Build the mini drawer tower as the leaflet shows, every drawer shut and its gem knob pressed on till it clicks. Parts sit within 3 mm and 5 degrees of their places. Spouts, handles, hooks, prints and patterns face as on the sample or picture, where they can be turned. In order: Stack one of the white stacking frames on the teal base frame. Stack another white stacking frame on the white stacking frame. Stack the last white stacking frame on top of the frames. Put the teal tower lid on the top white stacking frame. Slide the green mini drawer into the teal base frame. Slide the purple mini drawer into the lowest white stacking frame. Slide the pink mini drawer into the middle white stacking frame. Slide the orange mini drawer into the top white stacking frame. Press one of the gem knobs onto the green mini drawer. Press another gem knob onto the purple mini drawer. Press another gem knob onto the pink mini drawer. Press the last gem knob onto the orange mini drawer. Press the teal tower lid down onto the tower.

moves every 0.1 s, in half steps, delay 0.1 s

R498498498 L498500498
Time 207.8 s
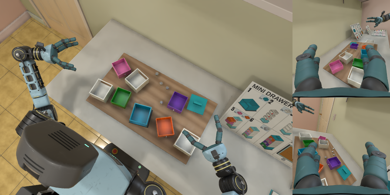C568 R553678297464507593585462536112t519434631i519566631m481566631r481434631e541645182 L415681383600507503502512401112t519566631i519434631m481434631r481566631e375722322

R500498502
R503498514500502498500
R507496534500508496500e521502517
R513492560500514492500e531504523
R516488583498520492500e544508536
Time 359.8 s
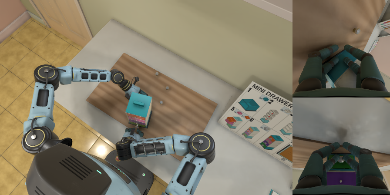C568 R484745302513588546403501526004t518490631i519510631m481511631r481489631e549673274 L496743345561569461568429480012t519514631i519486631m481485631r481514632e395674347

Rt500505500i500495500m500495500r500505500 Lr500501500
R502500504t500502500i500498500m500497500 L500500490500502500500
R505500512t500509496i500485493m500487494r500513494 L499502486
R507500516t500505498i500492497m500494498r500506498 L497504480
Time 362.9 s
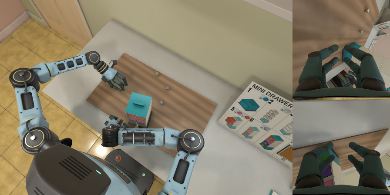C568 R462731313496590543423469556036t518474631i519526631m481525631r481475631e540679279 L464732366561569461567429480012t519514631i519486631m481485631r481514631e376670341

R471446567499536532500t500501500 L427476533
R479446569499536532500i500499500 L449484522
R487448573499536530500r500501500 L474490511
R495448574501536530500
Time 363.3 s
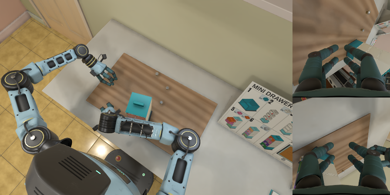C568 R456721326488589544445457572035t518475631i519526631m481525631r481475631e537680281 L452728372561569461567429480012t519514631i519486631m481485631r481514631e370669338

R505450576499538530500
R511450578499538530500
R521454579497538530500 L500498496
R529456579497538528500e494492504
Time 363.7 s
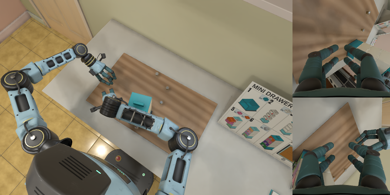C568 R457713340482587546471451582034t518475631i519525631m481525631r481475631e534680282 L451728372561569461568429480012t519514631i519486631m481485631r481514631e370669337

R537460576497538528500e498492502
R543462574499538528500e500492502
R551470570499538528500
R559478568497538528500
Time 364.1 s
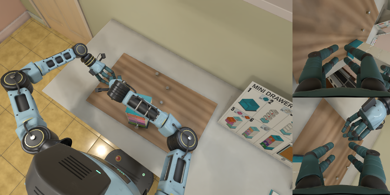C568 R463706354478585548500451587034t518475631i519525631m481525631r481475631e533679282 L451728372561569461568429480012t519514631i519486631m481485631r481514631e370669337

R565486563497538528500
R571492559497538530500
R576502551499538528500
R580510545497538528500
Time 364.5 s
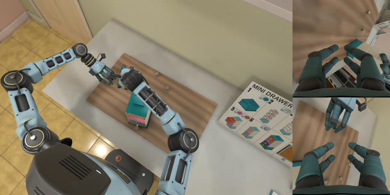C568 R474703366475582551528456585034t518475631i519525631m481525631r481475631e534680282 L451728372561569461568429480012t519514631i519486631m481485631r481514631e370669337

R582520539497538528500
R584528534497538530500
R585536530499538530500
R587544524499536530500
